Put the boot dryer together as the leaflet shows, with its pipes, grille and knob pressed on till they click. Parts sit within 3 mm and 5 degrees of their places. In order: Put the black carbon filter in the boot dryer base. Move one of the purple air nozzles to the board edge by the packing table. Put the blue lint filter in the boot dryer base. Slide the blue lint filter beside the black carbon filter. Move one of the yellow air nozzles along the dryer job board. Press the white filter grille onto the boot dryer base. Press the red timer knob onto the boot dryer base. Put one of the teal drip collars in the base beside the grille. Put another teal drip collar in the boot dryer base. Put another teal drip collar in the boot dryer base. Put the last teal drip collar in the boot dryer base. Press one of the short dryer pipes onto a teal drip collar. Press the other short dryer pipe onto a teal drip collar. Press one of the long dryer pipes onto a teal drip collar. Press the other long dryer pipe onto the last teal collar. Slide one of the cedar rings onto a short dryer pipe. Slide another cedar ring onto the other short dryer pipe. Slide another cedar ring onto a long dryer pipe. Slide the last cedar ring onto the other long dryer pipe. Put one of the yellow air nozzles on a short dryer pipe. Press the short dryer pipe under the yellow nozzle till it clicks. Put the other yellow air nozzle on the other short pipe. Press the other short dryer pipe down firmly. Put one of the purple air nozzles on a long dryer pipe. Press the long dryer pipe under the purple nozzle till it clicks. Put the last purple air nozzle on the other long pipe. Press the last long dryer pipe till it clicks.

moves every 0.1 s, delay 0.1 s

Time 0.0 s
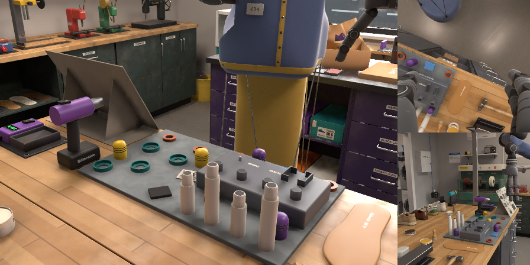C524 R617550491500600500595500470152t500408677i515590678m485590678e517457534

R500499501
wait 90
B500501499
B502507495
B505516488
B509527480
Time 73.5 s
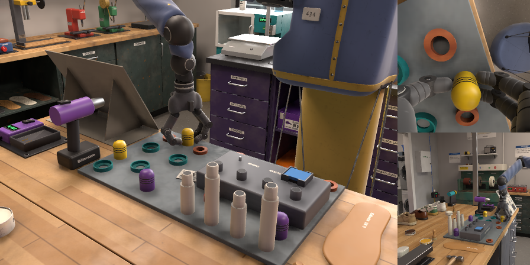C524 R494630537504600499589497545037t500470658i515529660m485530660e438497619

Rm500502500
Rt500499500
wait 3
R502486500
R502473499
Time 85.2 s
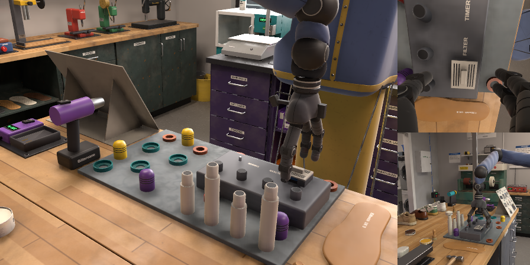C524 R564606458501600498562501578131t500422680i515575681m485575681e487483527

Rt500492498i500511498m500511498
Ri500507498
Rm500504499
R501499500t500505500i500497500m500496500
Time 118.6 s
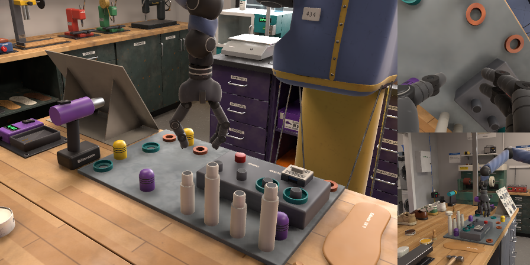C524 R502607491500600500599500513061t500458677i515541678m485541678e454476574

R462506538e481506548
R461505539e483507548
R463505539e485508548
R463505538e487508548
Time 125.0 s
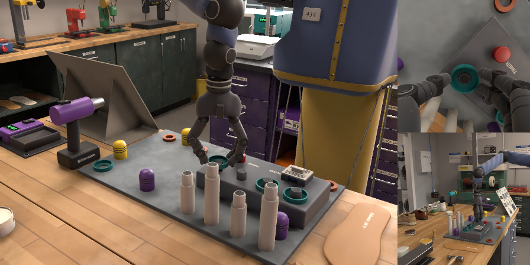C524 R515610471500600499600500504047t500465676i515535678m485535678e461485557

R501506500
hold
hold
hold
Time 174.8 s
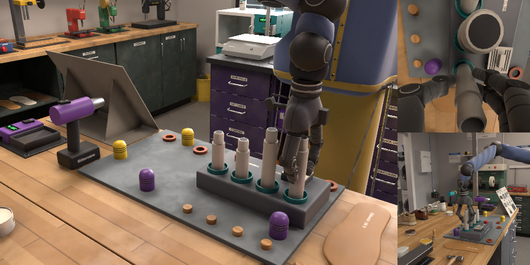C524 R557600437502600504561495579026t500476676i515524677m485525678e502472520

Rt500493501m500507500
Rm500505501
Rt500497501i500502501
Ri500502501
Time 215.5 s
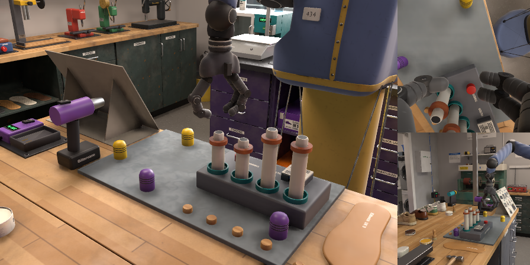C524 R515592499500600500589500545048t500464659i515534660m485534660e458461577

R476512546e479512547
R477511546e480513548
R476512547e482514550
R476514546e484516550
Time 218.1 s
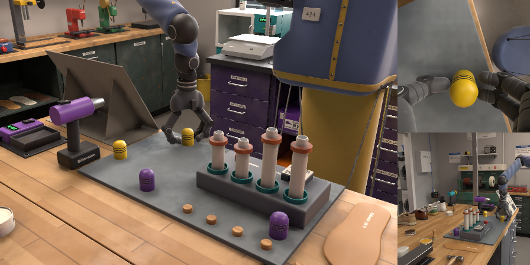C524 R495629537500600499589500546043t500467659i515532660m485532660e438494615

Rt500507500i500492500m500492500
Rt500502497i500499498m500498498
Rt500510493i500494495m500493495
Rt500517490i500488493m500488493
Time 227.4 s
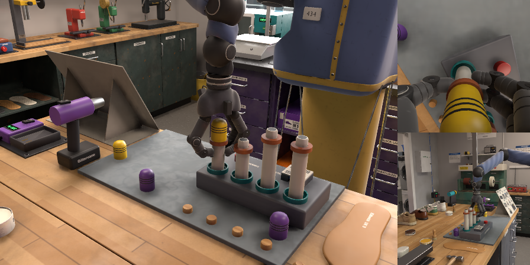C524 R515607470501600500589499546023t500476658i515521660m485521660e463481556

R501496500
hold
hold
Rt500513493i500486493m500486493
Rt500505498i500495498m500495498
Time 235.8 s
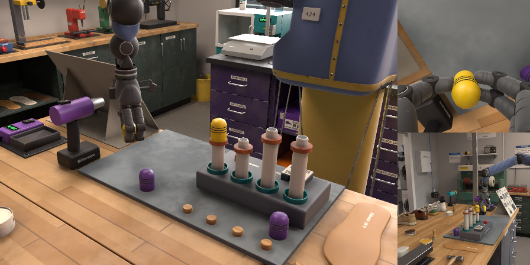C524 R453612508499600498539498408029t500474657i515525660m485526660e440489610

R535474479500480499500e508484477
R534473479500480499500e509484477
R534474479500481499500e510485476
R535474479500481500500e510485477
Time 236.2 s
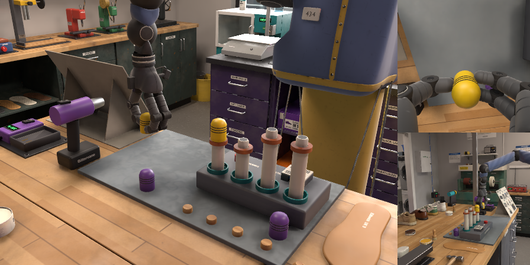C524 R469600498500600498567499426029t500474657i515525660m485526660e444481600

R534473479500481500500e511484477
R535474479500480499500e512485476
R535474479500480499500e513485476
R534474478499481499500e514483477
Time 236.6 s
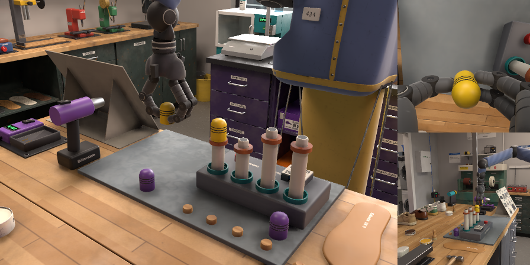C524 R482591490501600498584498445029t500474657i515525660m485526660e449473590

R535474479500481499500
R534474480500481500500
R534474479500481500500
R535473478500480499500
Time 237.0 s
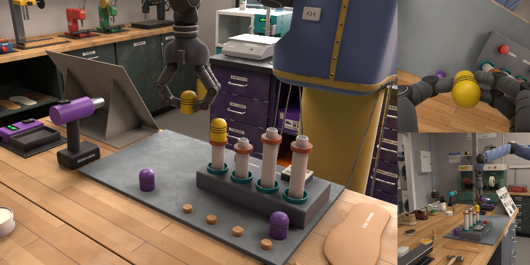C524 R498579479502600498597498476029t500474657i515525660m485526660e456465579

R534474479500481499500e520483477
R534474479499481499500e521481479
R535474479499481499500
R534477479500480500500t500516493i500484492m500483492
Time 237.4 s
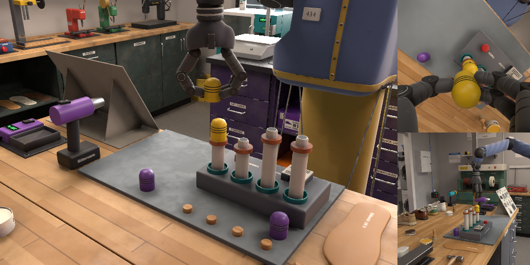C524 R511569471503600499600497501029t500474657i515525660m485526660e465456569

R534485480500481500500
R532505481500483499500
R528525484500485499500e513512472
R518542490500490500500e505522476
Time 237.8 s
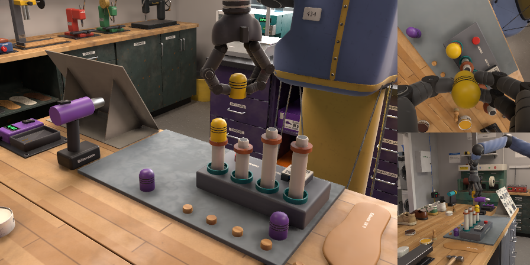C524 R526566461504600500595496532029t500474658i515525660m485526660e474452558

R508549495499495500500e497529483
R503543500e493528489
R501531501e494521493
R502515501
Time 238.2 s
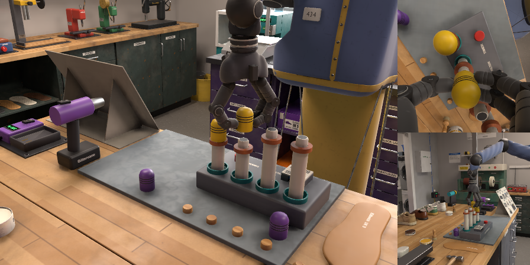C524 R529584459504600500592496539029t500474658i515525660m485526660e475462549

R503504501
hold
hold
R501502500499501499500
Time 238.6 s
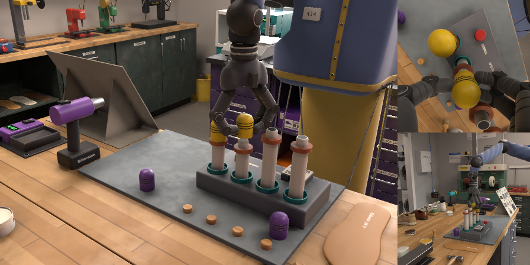C524 R529588459504600500592496538029t500474658i515525660m485526660e474464549

R501505500
R501507501
R502507500
R502508500
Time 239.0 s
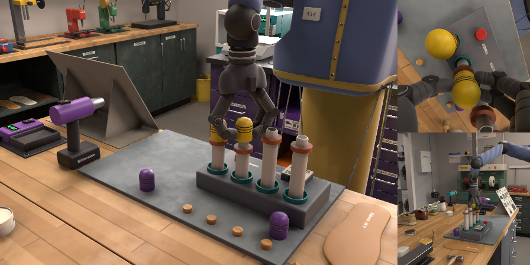C524 R529591459505600499593496537029t500474658i515525660m485526660e473466549

R502508500
R502507501
R502505501
hold
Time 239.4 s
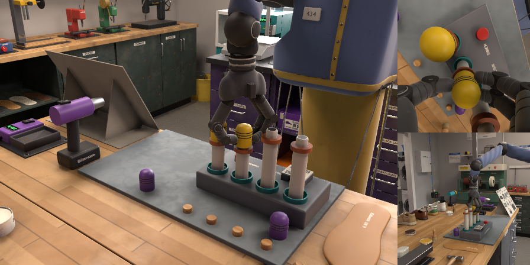C524 R529594459505600499593496537029t500474658i515525660m485526660e473469548

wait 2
Rt500508497i500492496m500491496
Rt500501500i500499500m500499500
Rt500498500i500502500m500501500
Rt500497500i500503500m500503500
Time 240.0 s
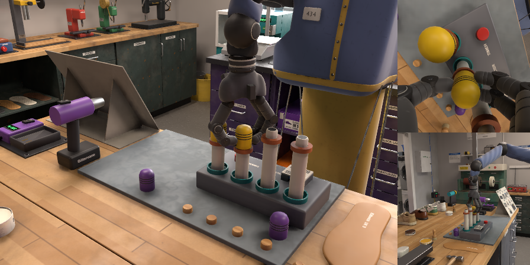C524 R529595459505600499593496537030t500474658i515525660m485526660e473469548

Rt500497500i500504500m500504500
Rt500492501i500508500m500508501
R501499500t500490506i500511506m500510506
Rt500492505
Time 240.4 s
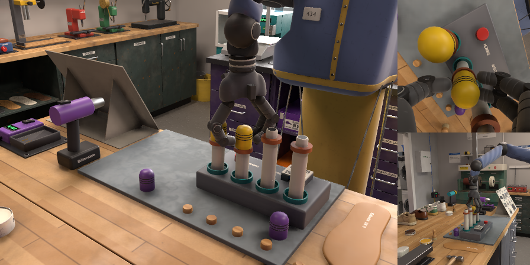C524 R529595459505600499593496537043t500467659i515532661m485533661e473469548

hold
hold
R502503500
R502510500500500501500
R502517500500500502500
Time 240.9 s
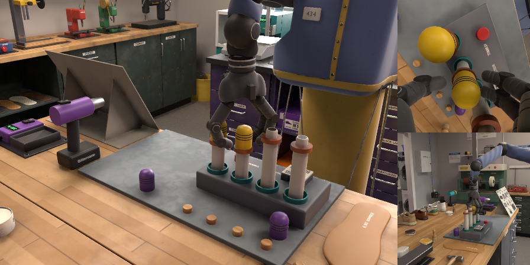C524 R529595459505600499593496537056t500461664i515539666m485539666e473470548

R502520500501500502500t500499501
R502520500501500502500e504511490
R501517500500500503500e504507492
R501511500
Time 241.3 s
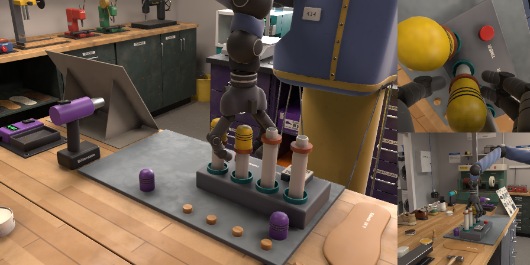C524 R529604459503600500593498538056t500460664i515539666m485539666e474474544

R502504501
R501500501
hold
hold
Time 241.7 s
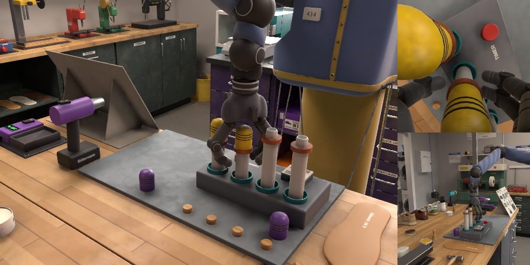C524 R529607459501600500593499538057t500460664i515539666m485539666e475475542

hold
Rt500502498i500496494m500495494
Rt500512494i500488494m500488494
Ri500488495m500488495
Ri500490498m500490498
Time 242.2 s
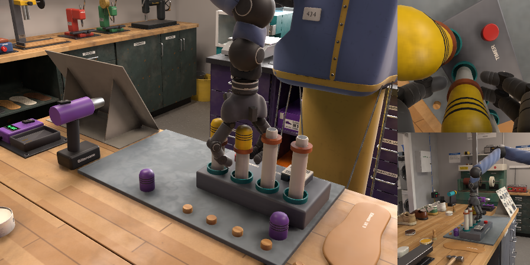C524 R529607459501600500593499538048t500464662i515534662m485534662e475475542

Rt500503499i500488500m500488500
Rt500502500i500495500m500495500
Rt500504500i500495500m500495500
Rt500505500i500500499m500501499
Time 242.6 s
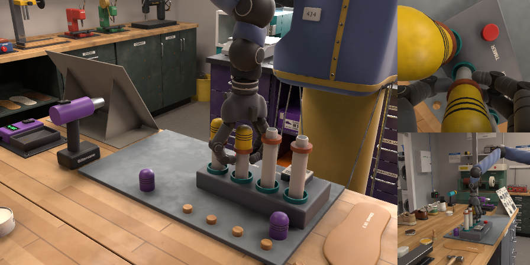C524 R529607459501600500593499538027t500472658i515521661m485522661e475475542

Rt500500499i500499499m500499499
Rt500506497i500494497m500493497
Rt500512493i500487494m500486494
Rt500515492i500486493m500485493
R501498500t500516492i500485493m500484493
R501496500i500485492m500484492
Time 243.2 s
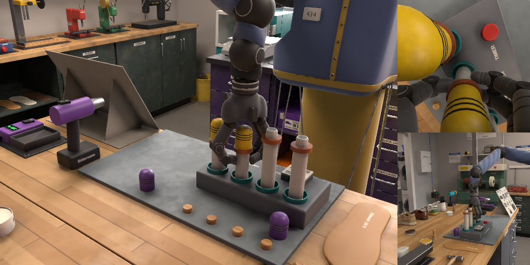C524 R530607459501600500593499538023t500475658i515520660m485521660e475475542

R501494500
R501494500t500516491
Rm500483491
R501497500
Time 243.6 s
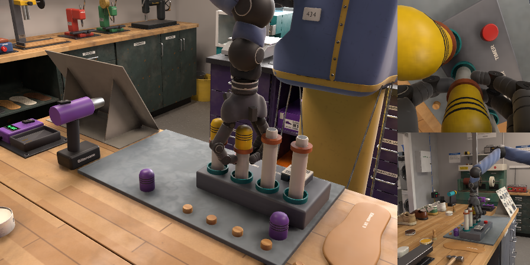C524 R529607459501600500593499538023t500476658i515520660m485521661e475475543

R501500500
R501503500
R501506500
R501508500
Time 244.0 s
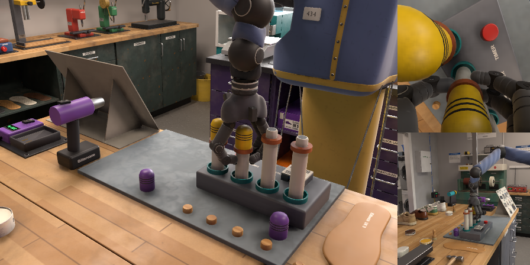C524 R530607459502600500593499538023t500475658i515520660m485521660e474476543

R501509500
hold
hold
R500504500
R501499500
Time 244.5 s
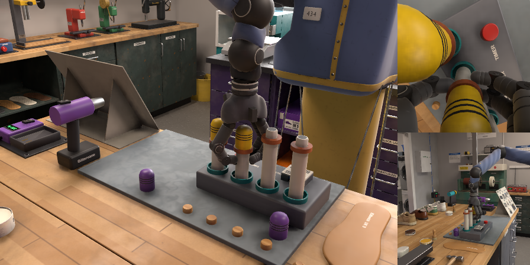C524 R530608459502600500593499538023t500475657i515520659m485521659e474476542

R501497500
R501495500
hold
hold
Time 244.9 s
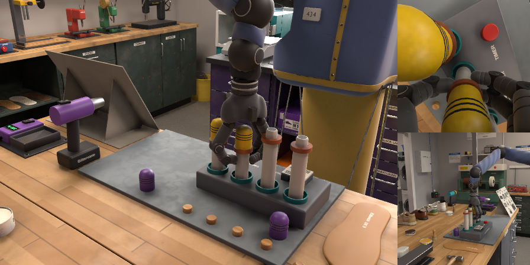C524 R529607459502600500593498538023t500476657i515520660m485521660e474476543

Rt500512494i500488494m500487494
Rt500504498i500496498m500495498
Rt500499500i500501500m500501500
Rt500498500i500502500m500502500
Rt500497500i500504500m500504500
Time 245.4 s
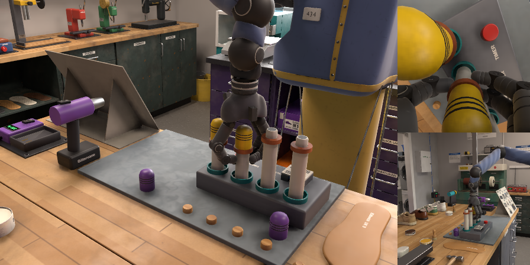C524 R529607459501600500593499538025t500474658i515521661m485523661e474476543

Rt500496500i500504500m500504500
Rt500489501i500513500m500512500
Rt500488506i500515505m500513505
Rt500491506
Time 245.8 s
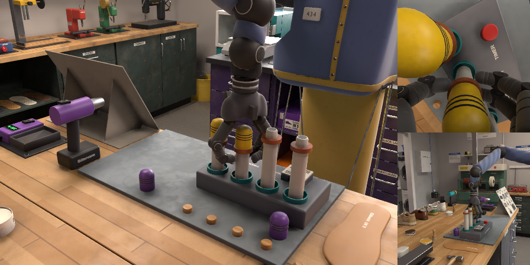C524 R529606459501600500593499538042t500466659i515530661m485531661e474475543

Ri500506504
hold
hold
R501497500
R501487500
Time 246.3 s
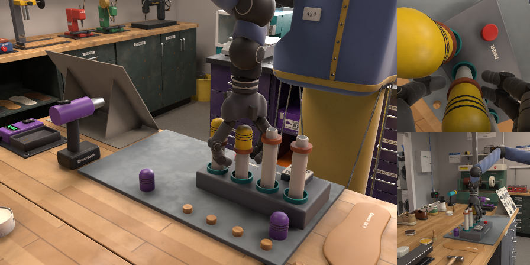C524 R529606459501600500593499538056t500460665i515539666m485538666e475475543

R501474500e502485505
R502460500e503477508
R501451501e504472511
R494450501e502472514
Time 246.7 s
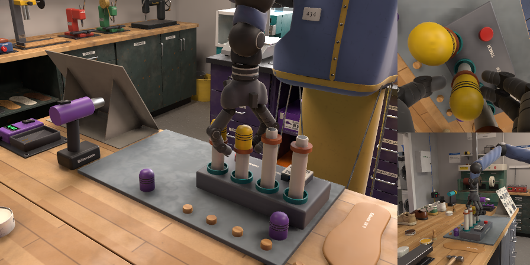C524 R529599459501600499593499537056t500460664i515539666m485538666e475469545

R485452502e499475518
R472462504e494481521
R461474506
R454488507
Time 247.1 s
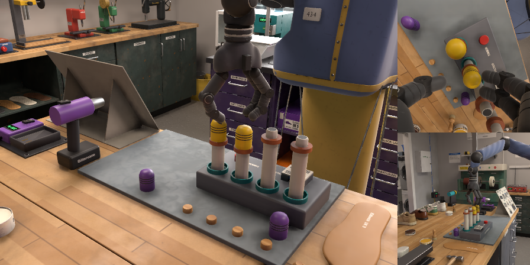C524 R524579460501600499593500538056t500460664i515539666m485538666e474457554

R451500508
R451506508500500501500e486505517
R451507508
R452509508
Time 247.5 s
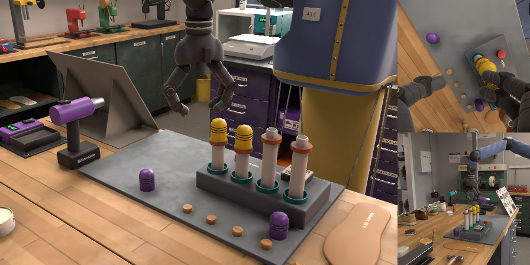C524 R501576463501600499593499538056t500460664i515539666m485538666e468457564

R453513508
R456520508500500502500
R462528507e490517504
R470537505e491522499
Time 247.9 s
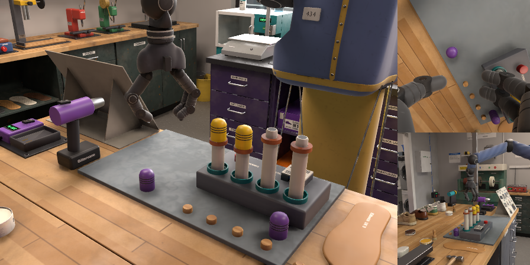C524 R480582467501600499593500538056t500460664i515539666m485538666e461462570

R480543503e491527496
R490548502e492531493
R496547502e493531492
R500538501e495526492
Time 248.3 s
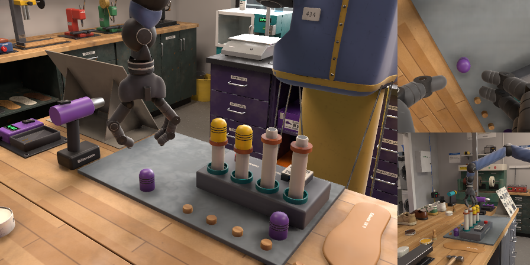C524 R469601468500600500593500538056t500460664i515539666m485538666e458472569

R502527501
R502513501
R502503501
hold
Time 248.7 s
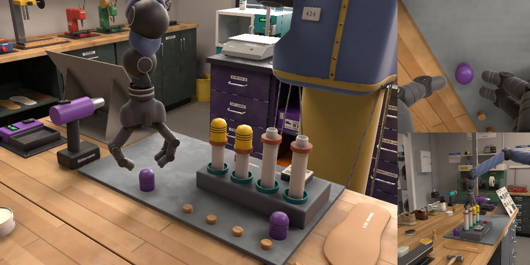C524 R469614468500600500593500538056t500460664i515539666m485538666e457479567

hold
R501507500t500502497i500495494m500496494
R501517500500500499500t500505494m500495494
R502527500t500505495i500495496m500496496
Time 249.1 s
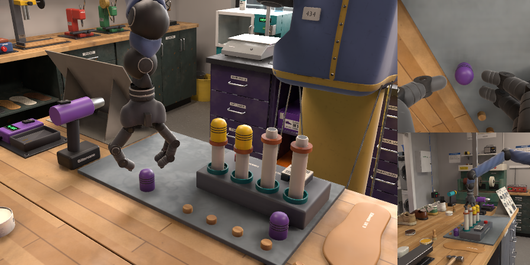C524 R469615468499600499593501538054t500461664i515537664m485537664e456480567

R502529500m500498499e497527494
R502524501e496528496
R501515501t500501500e495524500
R501505500t500499502i500498499m500498499
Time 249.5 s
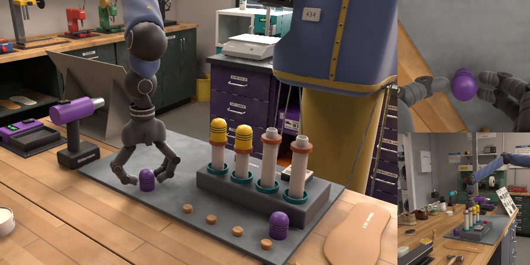C524 R469627468501600500593499538045t500465658i515533660m485533660e455490565

Rt500503500i500495498m500495498
R502498500t500499500i500499500m500499500
Rt500504497i500497499m500497499
Rt500505500i500497501m500497501
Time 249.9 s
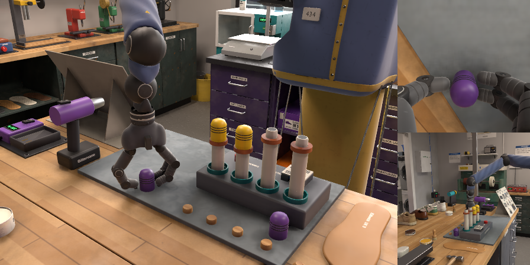C524 R469629468501600499593500538041t500467659i515530659m485530659e454493565

Rt500512500i500490501m500490501
Rt500504499i500498499m500498499
Rt500509495i500493496m500493496
Rt500515491i500488493m500487493
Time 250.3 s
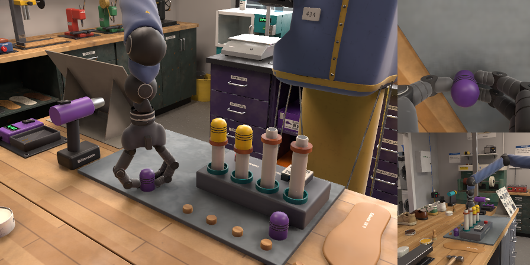C524 R469629468501600499593500538031t500472659i515525661m485526661e454493565

Rt500516492i500487494m500486494
Rt500516493i500485494m500484494
Rt500516493
hold
Rm500484493
hold
R502496500
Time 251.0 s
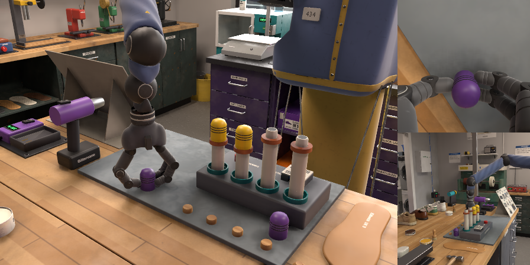C524 R469629468501600499593500538029t500474657i515525660m485526660e454493565

R502486500
R501473500
R501458500
R502448500
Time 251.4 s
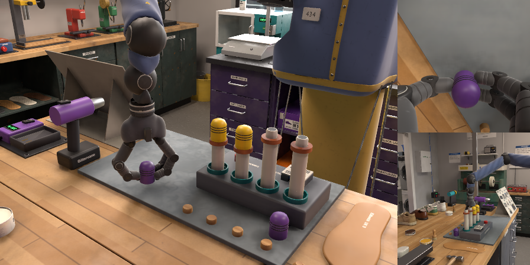C524 R469621468500600499593500538029t500474657i515525660m485526660e454490567

R504446500e505471505
R507445498e507470503
R515447496e509473499
R524451494e511476495
